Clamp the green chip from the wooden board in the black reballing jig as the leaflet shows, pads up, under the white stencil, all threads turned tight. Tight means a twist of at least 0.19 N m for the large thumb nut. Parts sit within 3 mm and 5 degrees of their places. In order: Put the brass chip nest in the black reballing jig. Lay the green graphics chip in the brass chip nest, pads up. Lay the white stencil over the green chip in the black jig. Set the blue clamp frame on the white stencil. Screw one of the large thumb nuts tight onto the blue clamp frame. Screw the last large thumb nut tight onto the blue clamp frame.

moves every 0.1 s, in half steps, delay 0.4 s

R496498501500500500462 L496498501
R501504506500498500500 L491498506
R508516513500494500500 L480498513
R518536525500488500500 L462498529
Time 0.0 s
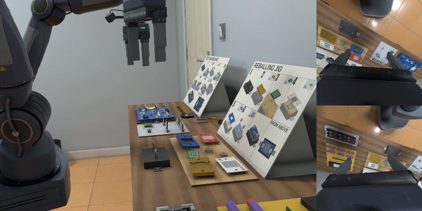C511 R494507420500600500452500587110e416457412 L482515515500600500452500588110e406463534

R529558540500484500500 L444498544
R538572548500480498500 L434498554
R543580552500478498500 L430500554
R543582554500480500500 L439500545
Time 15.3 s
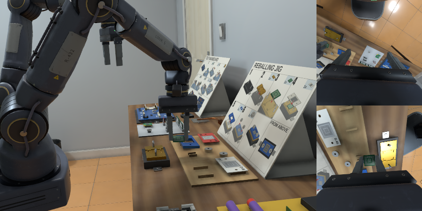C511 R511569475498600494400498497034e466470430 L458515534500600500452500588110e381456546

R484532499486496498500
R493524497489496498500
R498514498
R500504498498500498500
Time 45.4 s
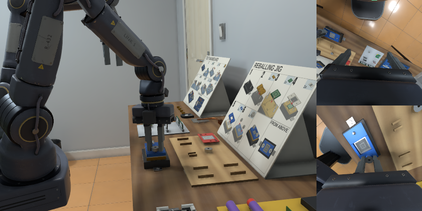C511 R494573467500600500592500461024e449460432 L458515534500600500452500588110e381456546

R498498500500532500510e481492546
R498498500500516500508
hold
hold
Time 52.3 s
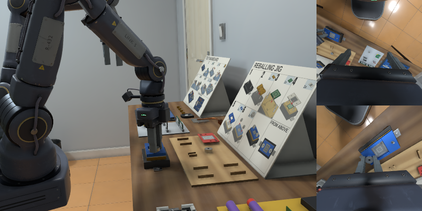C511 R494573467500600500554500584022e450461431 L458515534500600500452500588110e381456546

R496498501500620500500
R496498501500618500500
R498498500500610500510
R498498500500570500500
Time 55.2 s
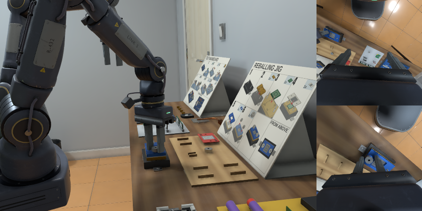C511 R494573467500600500419500559032e452462427 L458515534500600500452500588110e381456546

R498500500500382500500
R498500500500382500500
R498498498502380500500
R498498498502382500500e511510480
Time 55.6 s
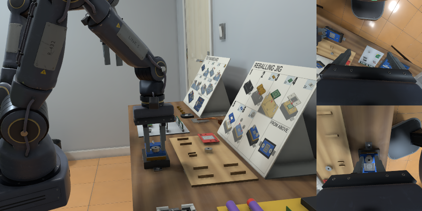C511 R494573467500600500404500473032e453464424 L458515534500600500452500588110e381456546

R498498500500382500500
R498500500500380500500
R498498500500378500500
R498498500500388500468
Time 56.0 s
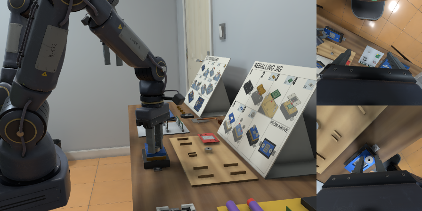C511 R494573467500600500461500408032e455465421 L458515534500600500452500588110e381456546

R498498500502432500500
R498500500500476500500
hold
hold
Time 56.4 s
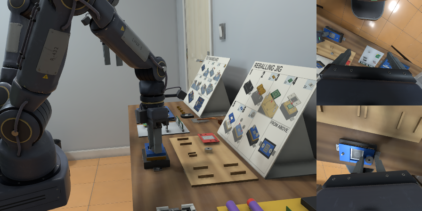C511 R494573467499600500548500412032e457467417 L458515534500600500452500588110e381456546

R498498500
hold
hold
R498498500500550500500
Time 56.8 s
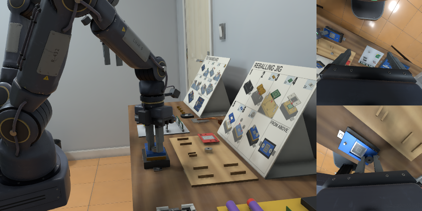C511 R494573467500600500572500431023e458468416 L458515534500600500452500588110e381456546

R498498500500600500500
R498498500500616500500
R498498500500620500500
R498498500500618498500
R498498500500620498500
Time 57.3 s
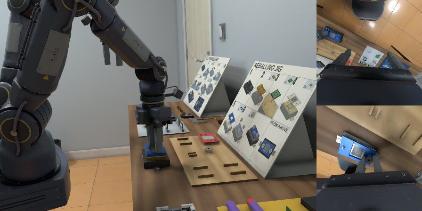C511 R494573467499600500561500421022e458467417 L458515534500600500452500588110e381456546

R498498500500620500500
R498498500500618500500
R498498500500620500500
R498498498500620500500
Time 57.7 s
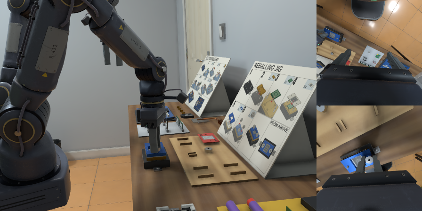C511 R494573467500600500466500406022e456466420 L458515534500600500452500588110e381456546

R498498498500618500500
R498498498500620500500
R498498498500620500500
R498498500500618500500
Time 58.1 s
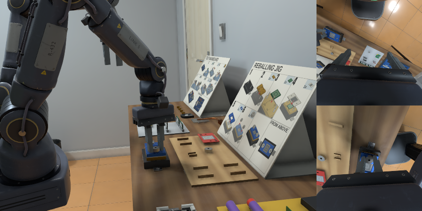C511 R494574467500600500405500467022e454464423 L458515534500600500452500588110e381456546

R498498500500618500500
R498498500500622500500
R498498500500620500500
R496498499500620500500
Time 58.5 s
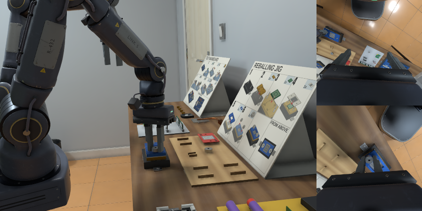C511 R494574467500600500415500553022e453463426 L458515534500600500452500588110e381456546

R496498501500618500500
R496498501500618502500
R496498501500622500500
R496498501500618500500
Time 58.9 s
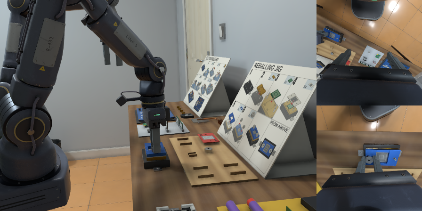C511 R494574467500600500490500600022e451461429 L458515534500600500452500588110e381456546

R496498501500618500500
R498498500500620500500
R498498500500620500500e494498513
R498498500500620500500
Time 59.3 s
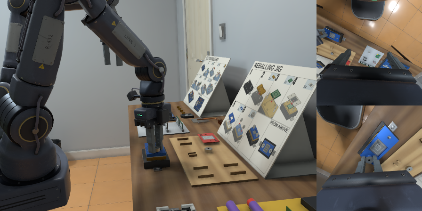C511 R494574467500600500571500570022e450460432 L458515534500600500452500588110e381456546

R498498500500620500500
R498498500500610500510
R498498500500568500500
R498498500500526500500
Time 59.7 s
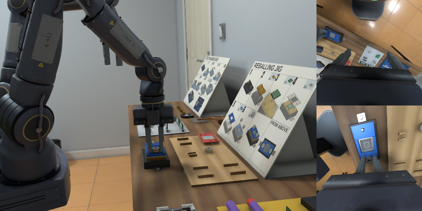C511 R494574467500600500599500488022e448459436 L458515534500600500452500588110e381456546

hold
hold
hold
R498500498500490500500
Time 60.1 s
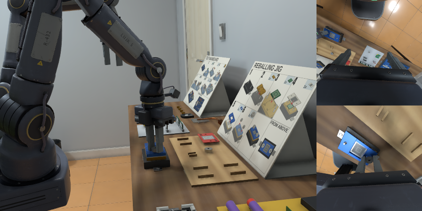C511 R494574467500600500572500431025e446459440 L458514534500600500452500588110e381456546

R498500498500450500500
R498498500500406500500
R498498498500384500500
R498498498500382500500
R498498500500380500500
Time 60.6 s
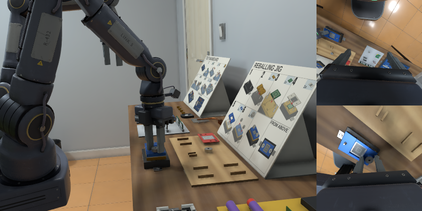C511 R494574467500600500574500432032e446459440 L458515534500600500452500588110e381456546

R498498500502380500500
R498498500502380500500
R498500500500380500500
R498500500500380500500
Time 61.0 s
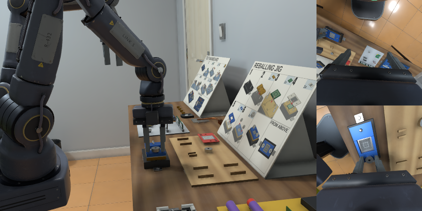C511 R494574467500600499600500505032e448460436 L458515534500600500452500588110e381456546

R500498500500380500500
R498498498500382500500
R498498498500382500500
R498500500500380500500
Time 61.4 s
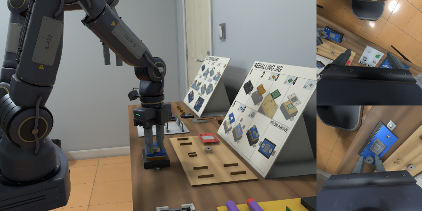C511 R494574467500600500559500581032e450461432 L458515534500600500452500588110e381456546

R500498500500380500500
R498498500500380500500
R498498500500382500500
R498500498500382500500
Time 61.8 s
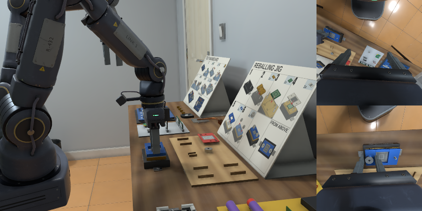C511 R494574467500600500474500596032e451462428 L458515534500600500452500588110e381456546

R498500498500380500500
R498498500500380500500
R498498500502380500500
R498498500502380500500
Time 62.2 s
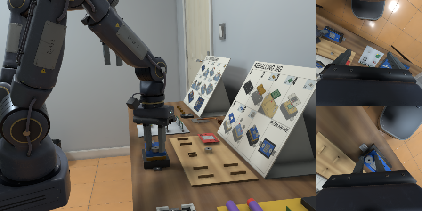C511 R494574467499600500408499540032e453463425 L458515534500600500452500588110e381456546

R498500498500382498500
R498500500500382498500
R498498500500380500500
R498498500500382500500
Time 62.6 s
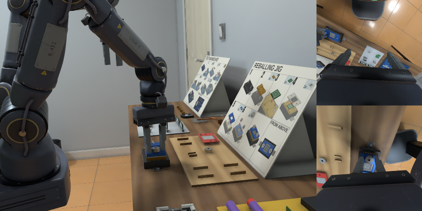C511 R494574467499600500412499452032e454464423 L458515534500600500452500588110e381456546

R498498500500380500500
R498498500500382500500
R498498500500388500468
R498500498500432500500
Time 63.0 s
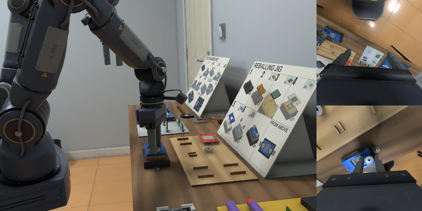C511 R494574467500600500482500402032e456466420 L458515534500600500452500588110e381456546

R498500500500476500500
hold
R498498500
hold
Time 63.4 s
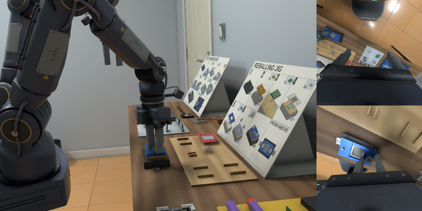C511 R494574467500600500564500423032e457467417 L458515534500600500452500588110e381456546

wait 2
R498498500502546500500
R498498500502594500500
R498498500500612500500
R498498500500610500500
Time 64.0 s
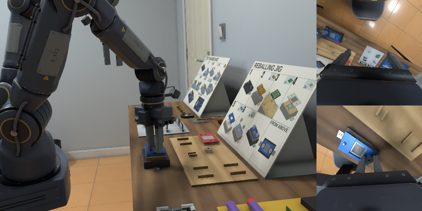C511 R494574467500600500572500431022e458468417 L458515534500600500452500588110e381456546

R498498500500612500500
R498498500500612500500
R498498500500612500500
R498498500500612500500
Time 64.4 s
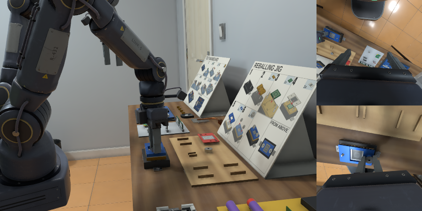C511 R494574467500600500525500403022e456466419 L458515534500600500452500588110e381456546

R498498498500612500500
R498498498500612500500
R498498498500614500500
R498498498500612500500
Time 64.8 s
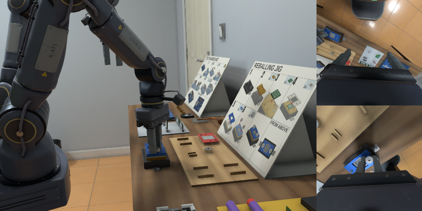C511 R494574467500600500444500417022e455465421 L458515534500600500452500588110e381456546

R498498498500612500500
R498498498500610500500
R498498498500614500500
R496498499500614500500e497498507
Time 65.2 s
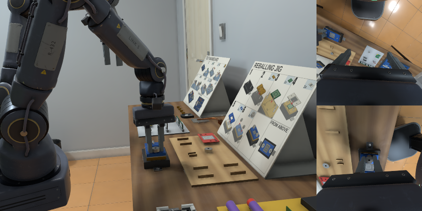C511 R494574467500600500401500486022e453463424 L458515534500600500452500588110e381456546

R496498499500612502500
R496498499500614502500
R496498499500612500500
R496498499500610500500
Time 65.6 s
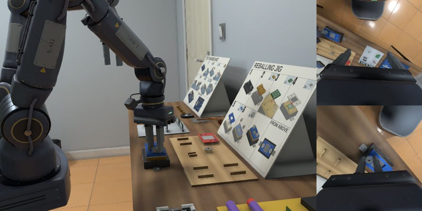C511 R494574467500600500424500565022e452462427 L458515534500600500452500588110e381456546

R496498501500614500500
R496498501500612500500
R496498501500610500500
R496498501500612500500
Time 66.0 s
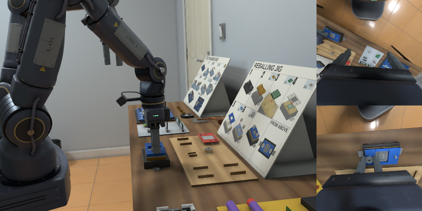C511 R494574467500600500497500600022e451462429 L458515534500600500452500588110e381456546

R496498501500612500500
R496498501500612500500
R496498501500612500500
R496498501500612500500
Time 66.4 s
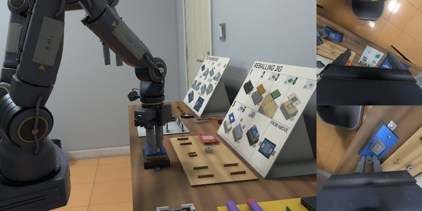C511 R494574467500600500573500568022e450461432 L458515534500600500452500588110e381456546

R498498500500610500500
R498498500500608500500
R498498500500598500500e482494548
R496498501500588500500e470496578
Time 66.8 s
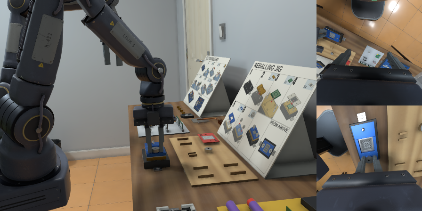C511 R494574467500600500600500490022e448460437 L458515534500600500452500588110e381456546

R498498500500572500500e466502591
R498498500500542500500
hold
R498498500500504500500
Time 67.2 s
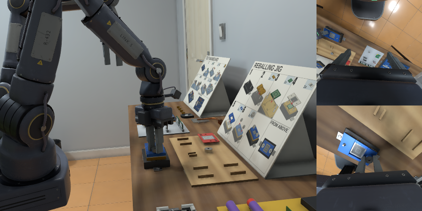C511 R494574467500600500563500422022e445459444 L458514534500600500452500588110e381456546

hold
R498498500500502500511
hold
hold
